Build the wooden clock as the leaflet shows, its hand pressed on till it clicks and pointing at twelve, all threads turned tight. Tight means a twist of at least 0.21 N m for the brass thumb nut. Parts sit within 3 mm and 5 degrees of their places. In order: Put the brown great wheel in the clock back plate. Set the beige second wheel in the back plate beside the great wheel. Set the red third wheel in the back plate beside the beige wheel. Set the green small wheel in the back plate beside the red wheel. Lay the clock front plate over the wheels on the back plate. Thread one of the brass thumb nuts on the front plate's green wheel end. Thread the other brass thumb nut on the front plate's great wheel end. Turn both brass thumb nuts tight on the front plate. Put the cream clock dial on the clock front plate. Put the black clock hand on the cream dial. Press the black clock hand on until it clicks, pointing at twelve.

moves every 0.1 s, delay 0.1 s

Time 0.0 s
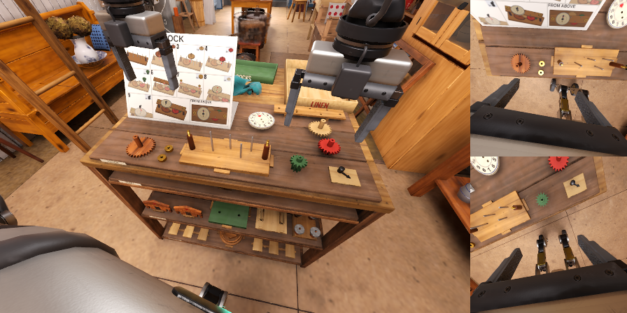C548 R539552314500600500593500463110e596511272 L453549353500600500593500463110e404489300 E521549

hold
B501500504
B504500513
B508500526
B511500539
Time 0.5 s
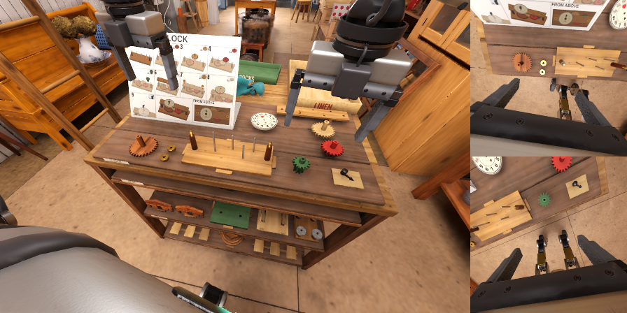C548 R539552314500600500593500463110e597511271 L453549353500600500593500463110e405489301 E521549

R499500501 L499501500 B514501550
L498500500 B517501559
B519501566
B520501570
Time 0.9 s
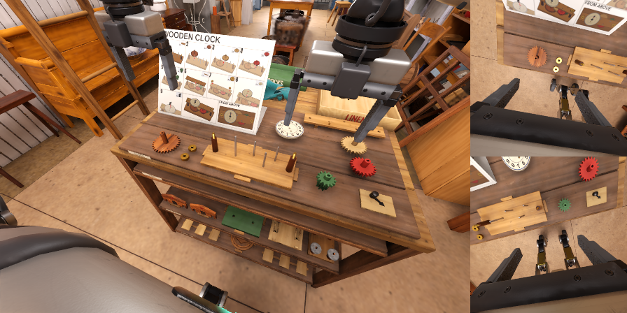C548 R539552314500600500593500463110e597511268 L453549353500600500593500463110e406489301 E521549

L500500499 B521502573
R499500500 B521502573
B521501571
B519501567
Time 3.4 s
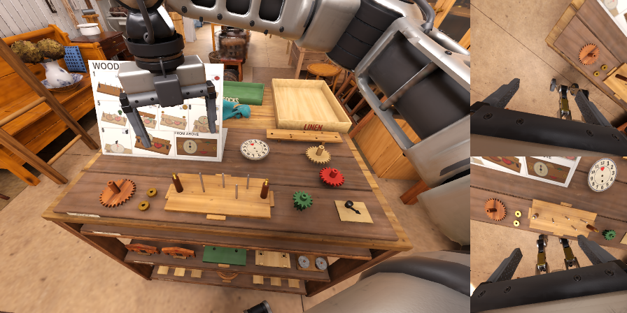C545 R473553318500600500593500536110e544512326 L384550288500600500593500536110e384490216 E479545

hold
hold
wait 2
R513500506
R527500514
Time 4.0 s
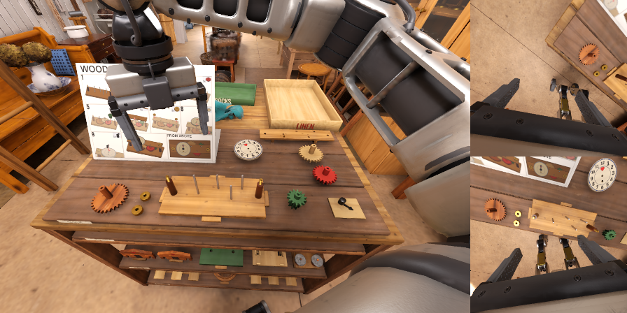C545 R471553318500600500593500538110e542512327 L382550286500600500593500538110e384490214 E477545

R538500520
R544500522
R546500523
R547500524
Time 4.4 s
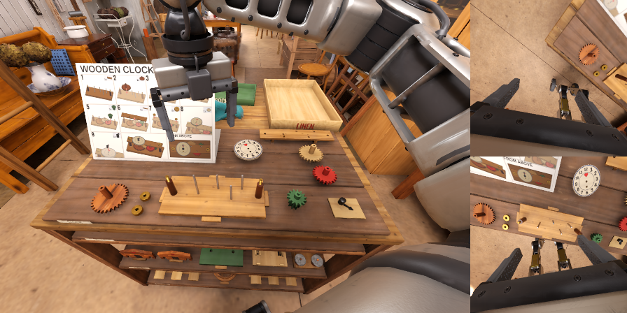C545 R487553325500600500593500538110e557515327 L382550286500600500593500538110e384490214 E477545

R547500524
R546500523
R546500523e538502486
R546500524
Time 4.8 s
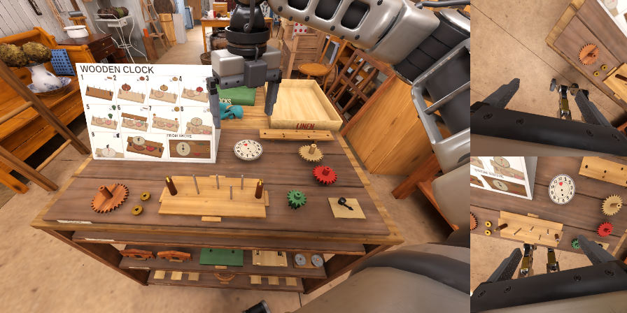C545 R508553336500600500593500538110e576518324 L382550286500600500593500538110e384490214 E477545

R547500524
R547500523
R546500523
R544500523
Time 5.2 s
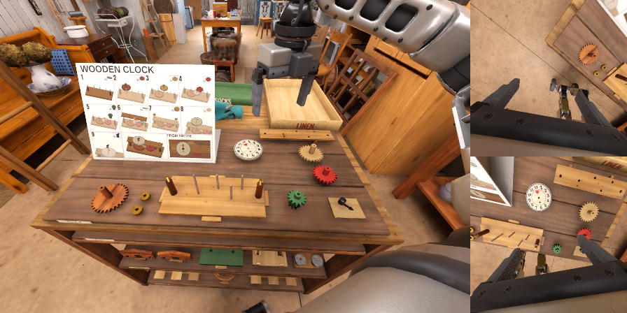C545 R529553346500600500593500538110e591520316 L382550286500600500593500538110e384490214 E477545

R537500519
R526500513
R513500507
R504500502
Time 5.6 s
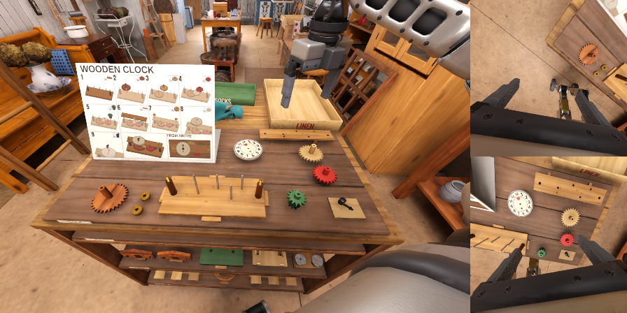C545 R545553354500600500593501538110e598522311 L382550286500600500592500538110e384490214 E477545

hold
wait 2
L500501500
L499503501501500500500
L498505502503501500500
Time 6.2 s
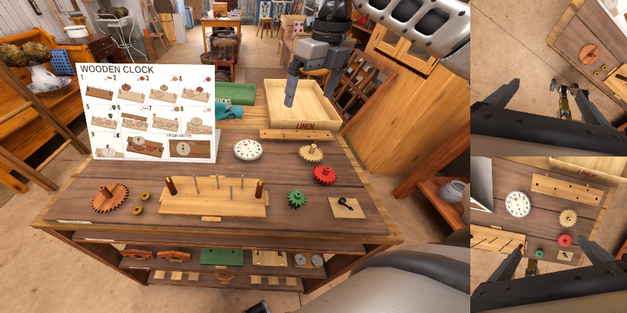C545 R546553355500600500593500538110e599522311 L382550286500600500593500538110e384490214 E477545

L497507502504502500500
L496510503505502500500
L495513504506502500500
L496515505508503500500
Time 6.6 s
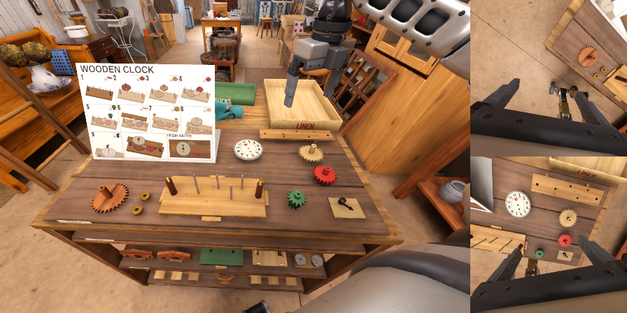C545 R546553355500600500593500538110e598522311 L381553287500600506593498536110e383493212 E477545

L496516507509504500500
L496517508511504500500
L497518509512504501500
L499518510514505501500
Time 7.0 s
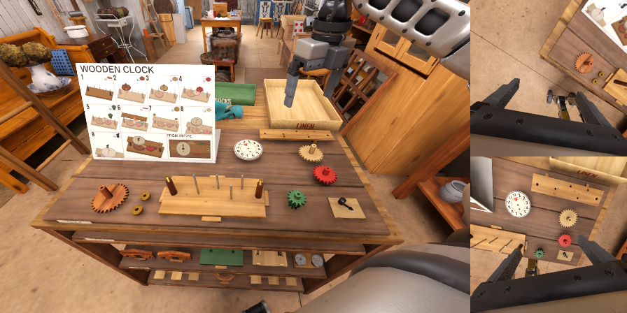C545 R546553355500600500593500538110e598522311 L379560290501598519595493530110e379499207 E477545

L501518511516506501500
L502516513518507502500
L502513516520508504500
L502508518522508506500
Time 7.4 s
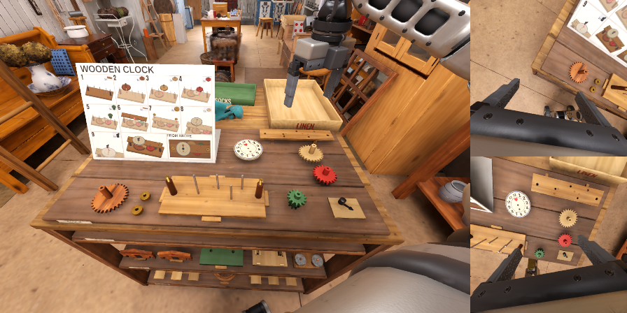C545 R546553355500600500593500538110e599522311 L379567294502592539597489521110e377510200 E477545

L501501519524508509500
L499494520524508512500
L497488521523509514500e501514491
L497484519521510517500e502505495
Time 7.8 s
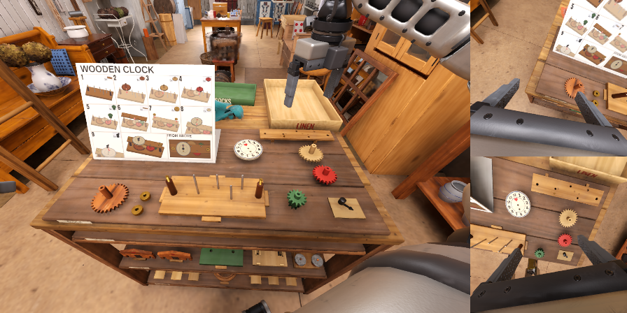C545 R546553355500600500593500538110e599522311 L380569303498570571600498504110e376522193 E477545

L498480517519511520500e501501497
L501479515517512521500e501497500
Re500498500 L504480511516514522500e501494499
L507481507514516523500e501493498
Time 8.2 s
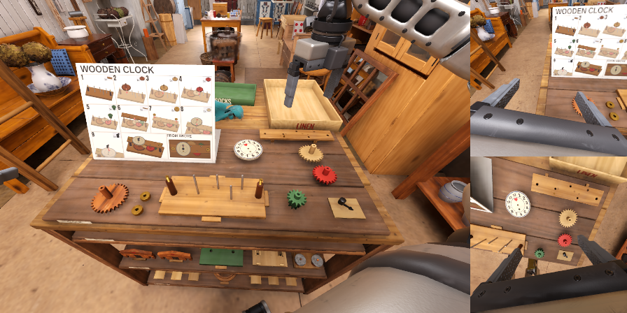C545 R546553355500600500593500538110e598522311 L379561311496545589596528490110e376522191 E477545

L511484502512519524500e502491498
L514489498511521525500e502494497
L516493494510523527500e502497494
L519497490510525530500
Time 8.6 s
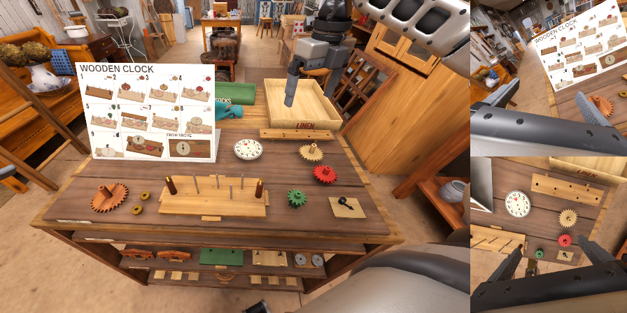C545 R546553355500600500593500538110e598522311 L384554312510527596574563475110e377519190 E477545

L521503487512527534500
L521506488515528538500e499519496
L522509490518528540500e497528500
L524511494522528540500e497532505
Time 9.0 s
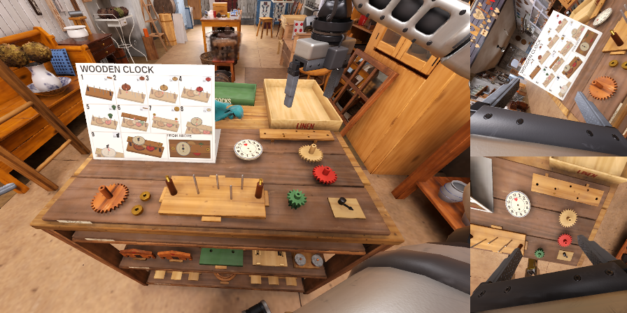C545 R546553355500600500593500538110e599522311 L393555307536521591520594471110e377524188 E477545

L527513499524528540500e497535511
L529513502526528540500e497532517
L531515504527529539500e497528523
L531517505527530538500e497524529
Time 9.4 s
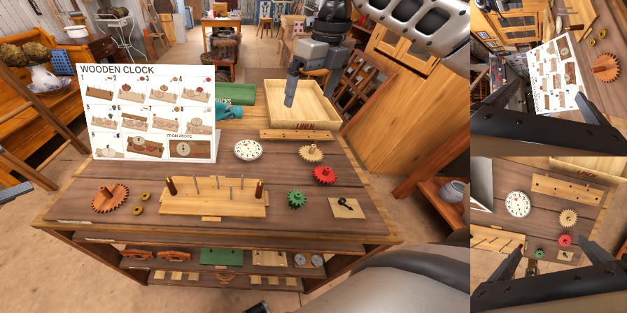C545 R546553355500600500593500538110e599522311 L405560306561520577456589512110e376538193 E477545

L531519505527531537500e497518533
L529519505526531535500e498513534
L526519505526532534500e500511535
L523520505525533533500e501507538
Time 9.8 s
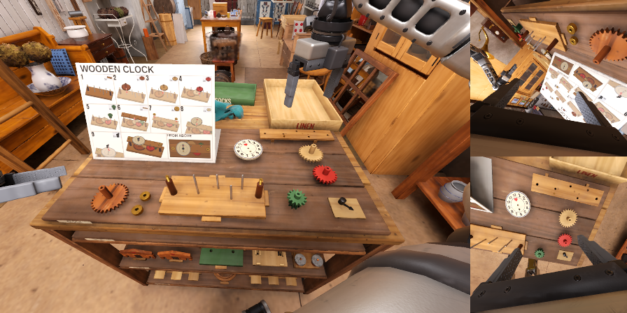C545 R546553355500600500593500538110e599522311 L418568308578532554437539568110e375546206 E477545

L519520505524533532500e501501537
L513518505522533531500e502496536
L508516506520533530500e503492535
L503513507518533528500e504489534
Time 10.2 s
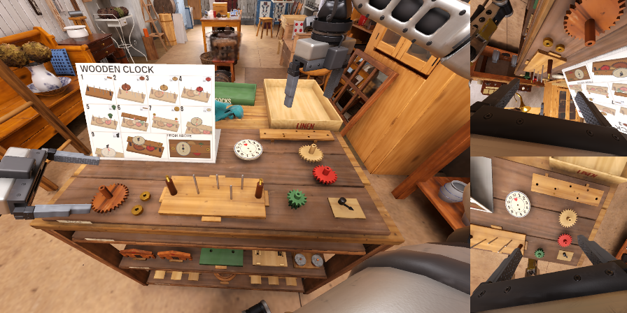C545 R546553355500600500593500538110e599522311 L427577310578556529476484596110e376547223 E477545

L499511507515532527500e505488531
L495508507513531526500e506486529
L491504508511529524500e507485528
L488501509509527523500e507484524
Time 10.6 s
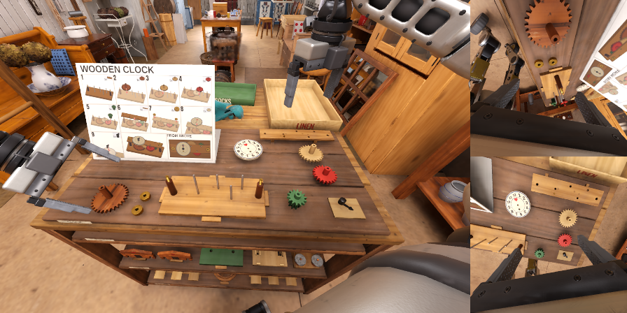C545 R546553355500600500593500538110e599522311 L427582313559580511535463586110e378542237 E477545

L486498509507525522500e507482521
L486496508505523520500
L486494507504520518500
L486492507502517516500
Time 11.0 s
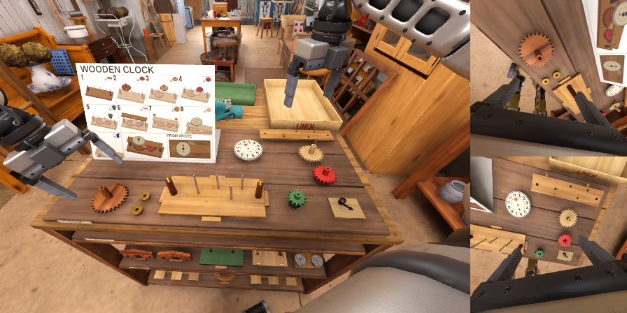C545 R546553355500600500593500538110e599522311 L421582317532595503576473559110e382535247 E477545

L487491507501515514500e507485514
L489492506501513513500e506484510
L490492505501510511500e504489506
L492493504500508508500
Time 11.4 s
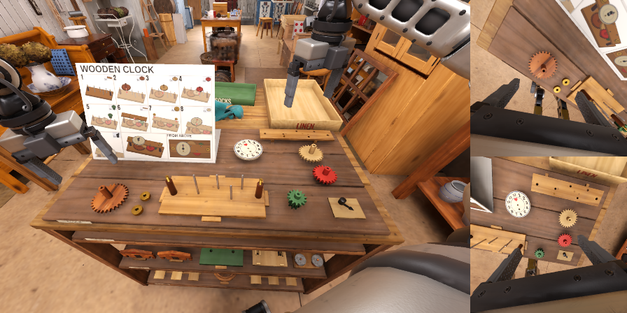C545 R546553355500600500593500538110e599522311 L415578320510600500592491538110e385529252 E477545

L495495503500506506500
L497497502500503504500
L499499500
L499500500500500500500
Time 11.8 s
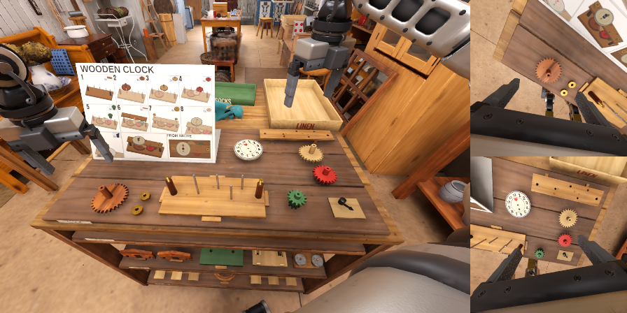C545 R546553355500600500593500538110e599522311 L412575322500600500596500529110e386526255 E477545

L500500500
hold
hold
L500507500
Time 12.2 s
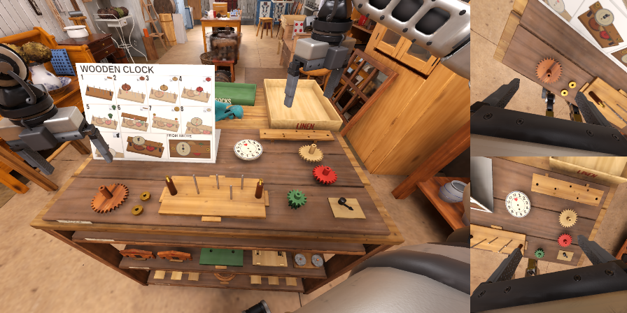C545 R546553355500600500593500538110e599522311 L412575322500600500596500529110e386526255 E477545

L500515500
L500524500
L500530500500500500460
L500528499500500500460
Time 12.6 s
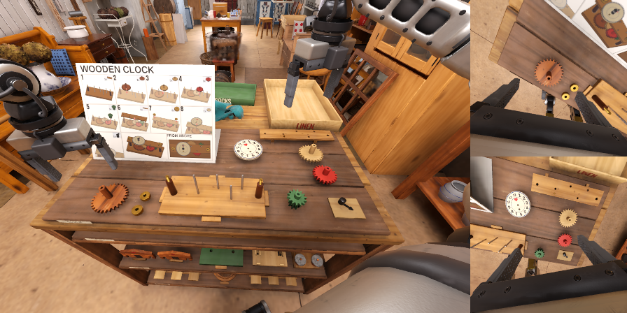C545 R546553355500600500593500538110e599522311 L412583322500600500596500529110e386529254 E477545

L500520500500500500460
L501511500500500500465
hold
hold
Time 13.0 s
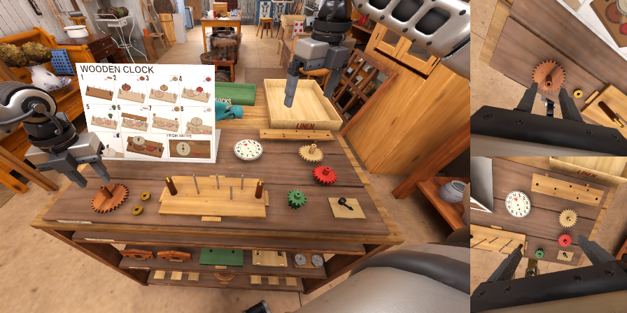C545 R546553355500600500593500538110e599522311 L413591321500600500596500529042e386533254 E477545

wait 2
L500511500
L500521500
L500523501
L499519501
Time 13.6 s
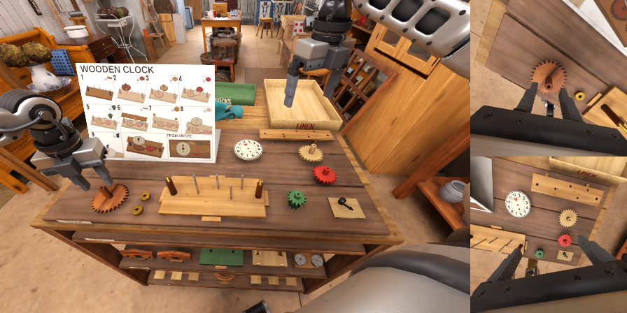C545 R546553355500600500593500538110e599522311 L413596321500600500596500529042e386535255 E477545

L500513500
L500508499
L500503500
hold
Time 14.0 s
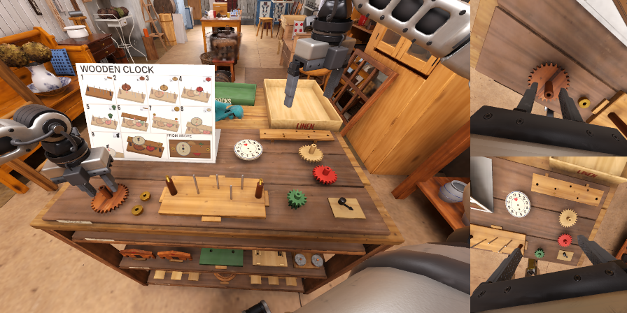C545 R546553355500600500593500538110e599522311 L413602321500600500596500529042e387538255 E477545

L500500500501500500460
L501500500500500500460
L500500500500500500460
L500500500500500500485
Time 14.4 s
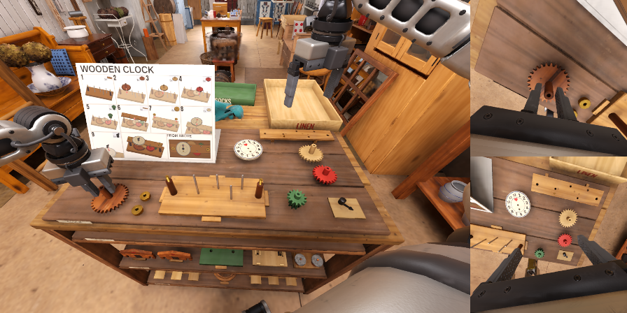C545 R546553355500600500593500538110e599522311 L413602322500600500596500529015e387538255 E477545

L500498500
L501487500
L505474501
L515466500
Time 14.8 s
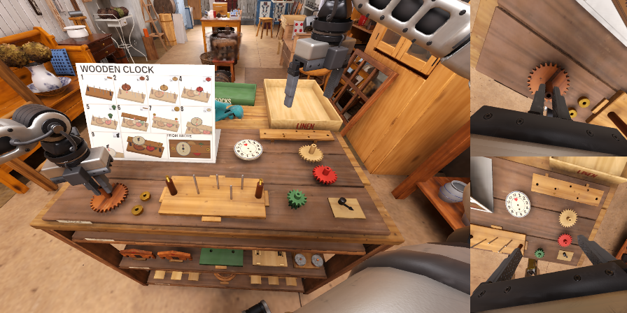C545 R546553355500600500593500538110e599522311 L413600321500600500596500529015e387537255 E477545

L526464500
L535466501
L540471502
L543476502
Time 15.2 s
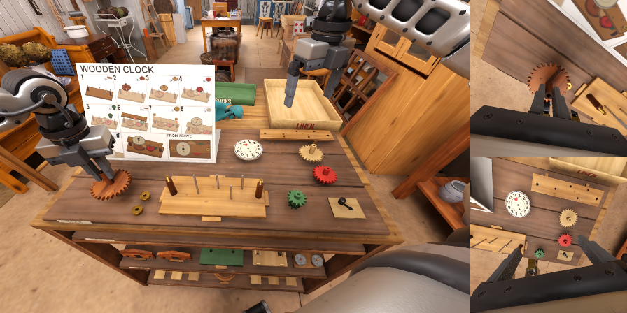C545 R546553355500600500593500538110e599522311 L423585322500600500596500530015e389531258 E477545

L545480501e518488520
L546482501e521488521
L547485501e523491521
L547488501e526491521
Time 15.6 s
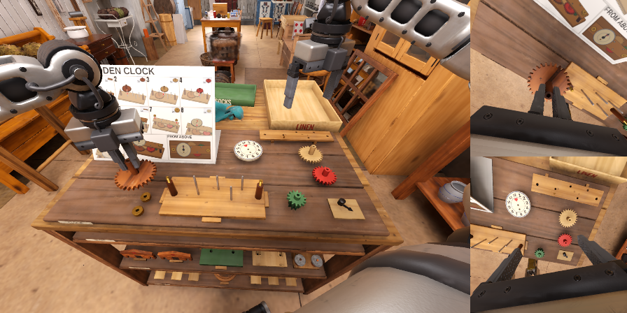C545 R546554355500600500593500538110e599522311 L443576322500600500596500529015e397526267 E477545

L548489502e529492521
L548494501
L546499501
L535506501
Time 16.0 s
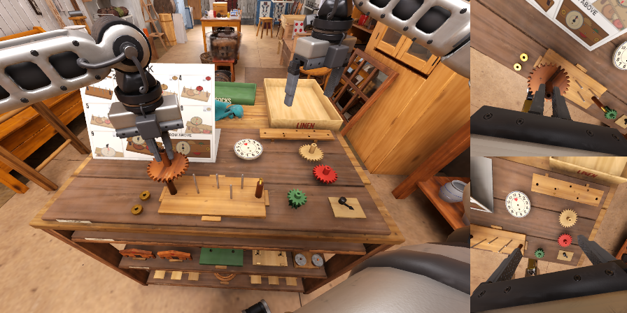C545 R546552355500600500593500538110e598522311 L464570322500600500596500529015e409522276 E477545

L521511501
L509508501
hold
hold
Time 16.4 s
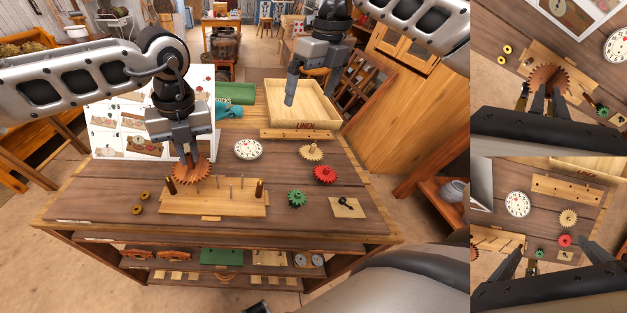C545 R546552355500600500593500538110e598522311 L475573323500600500596500529015e417523280 E477545

L500504499
L501509499
L500511500
L500511500
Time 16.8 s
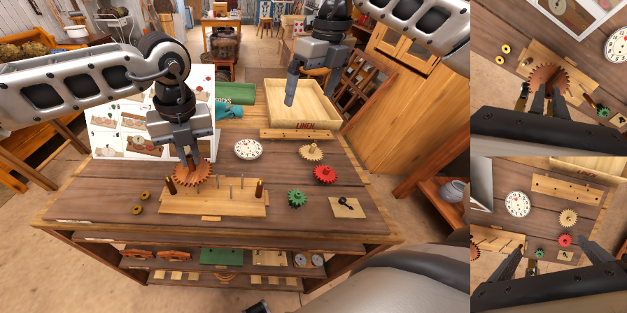C545 R546552355500600500593500538110e598522311 L475575323500600500596500529015e417524280 E477545

L500516500
L501523500
L501526500
L501527500
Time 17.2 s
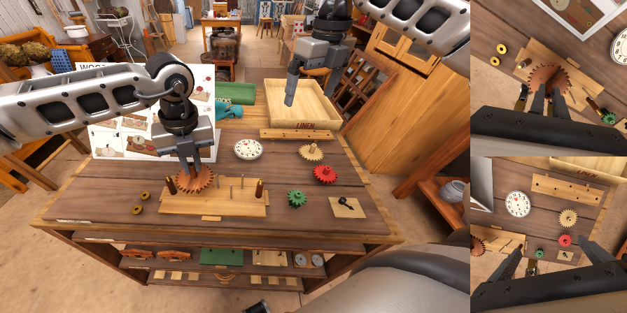C545 R546552355500600500593500538110e599522311 L475583323500600500596500530015e417528280 E477545

L500527500
L500525500
L500519500
L500512500
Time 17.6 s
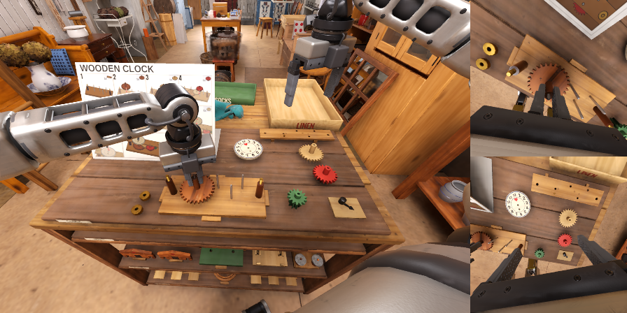C545 R546552355500600500593500538110e598522311 L475594323500600500596500529015e417534280 E477545

hold
L500501500
hold
hold
R507512503500506500500 L500500500500500500517
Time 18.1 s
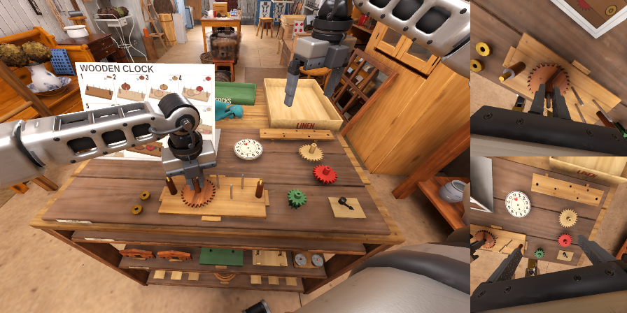C545 R546552355500600500593500538110e598522311 L475598323500600500596500529015e417536280 E477545

R515524506500512500500
R521532508500515500500
R522537509500517500484 L500498500
R523539509500518500500 L500486500
